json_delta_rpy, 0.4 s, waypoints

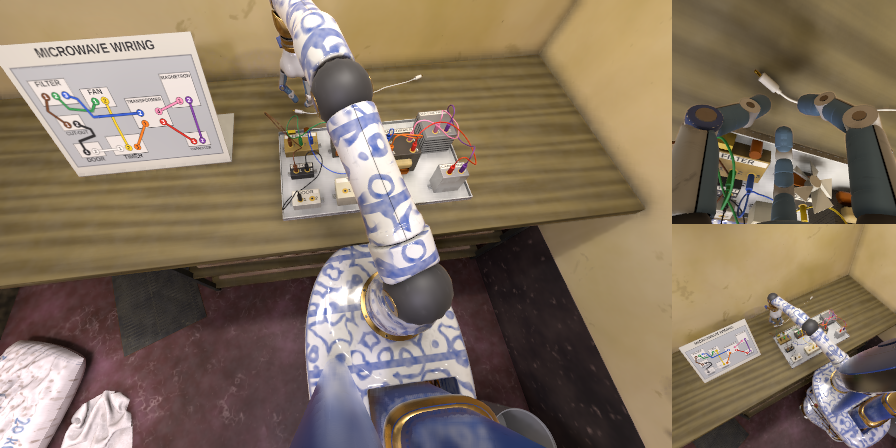R 662 162 909, 0 -3 -100, -9 -100 3, 30, tips 0 -23 147, 20 11 147, -20 11 147. Base. Head -7 66. Camera -1 144 1456, 41 -5 -91, -12 -99 0

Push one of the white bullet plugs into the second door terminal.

{"arm": {"position": {"x": -0.4, "y": -0.4, "z": -11.6}, "rotation": {"roll": -0.9, "pitch": 0.4, "yaw": -12.2}, "index": {"index_x": 0.3, "index_y": 0.2, "index_z": 0.1}, "middle": {"middle_x": -0.3, "middle_y": 0.1, "middle_z": 0.1}}, "base": {"forward": -0.1, "left": 0.0, "turn_left": 0.0}}
